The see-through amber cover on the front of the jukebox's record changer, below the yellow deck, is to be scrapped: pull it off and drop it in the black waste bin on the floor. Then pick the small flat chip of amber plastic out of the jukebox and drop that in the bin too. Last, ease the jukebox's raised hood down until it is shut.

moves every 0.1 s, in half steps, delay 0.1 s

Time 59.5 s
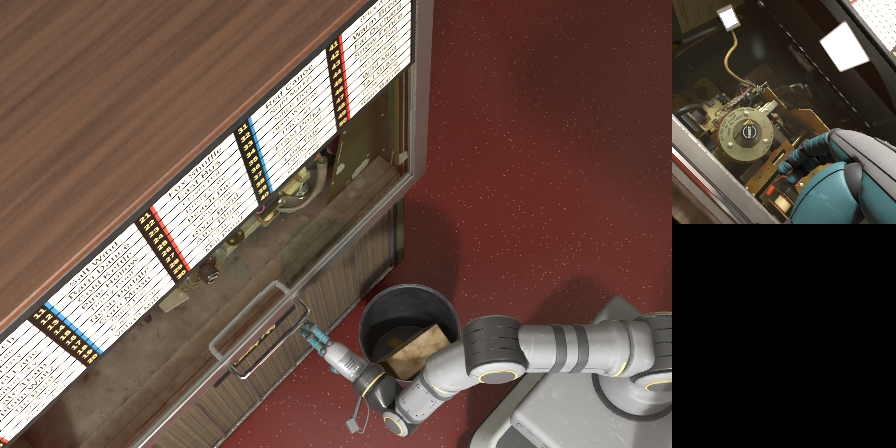C566 R464900370440556557460417539054t513506604i517572605m503573605e538825344

hold
hold
hold
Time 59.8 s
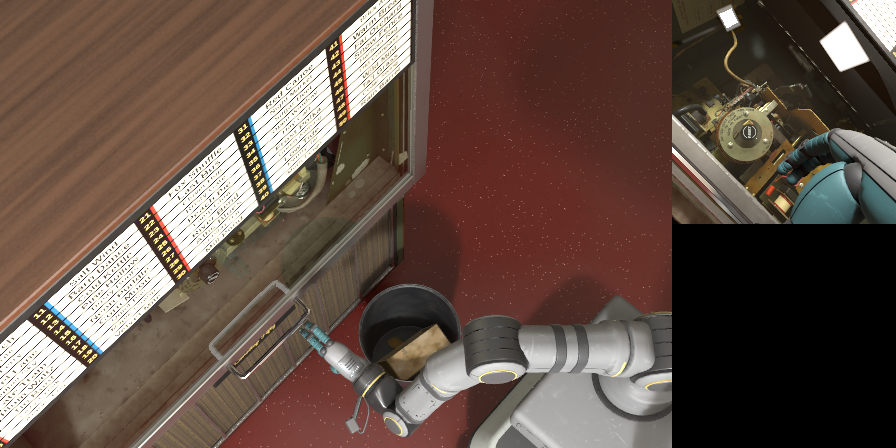C566 R464900370440556557460417539054t513506604i517572605m503573605e538825344

done
